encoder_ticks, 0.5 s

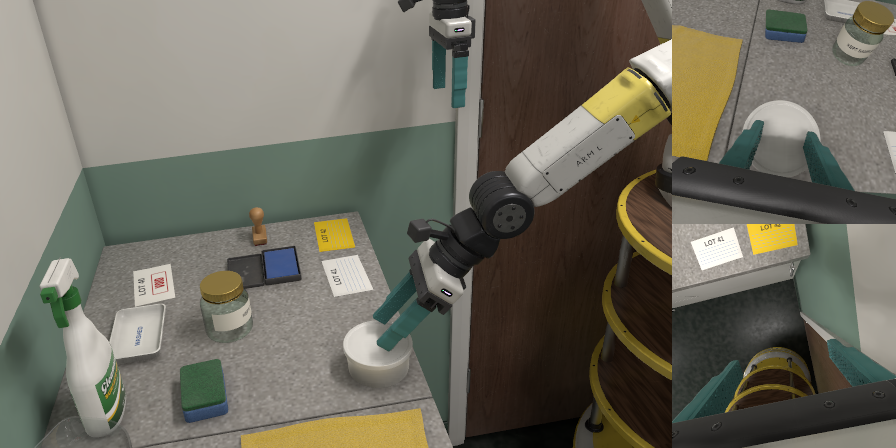R joints -4 22 -5 75 -7 83 0, 615 -205 303, 0 0 -100, 0 -100 0, 110. L joints 8 44 5 85 -13 11 -4, 841 197 78, 63 -8 -77, -12 -99 0, 53. Camera 993 947 707, -10 -86 -50, -99 16 -7
1999,2296,1986,2906,1966,2988,2050,110,2143,2549,2108,3018,1897,2178,2001,53

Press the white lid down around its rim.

1999,2295,1986,2907,1966,2988,2050,110,2143,2646,2135,2855,1853,2248,2029,42
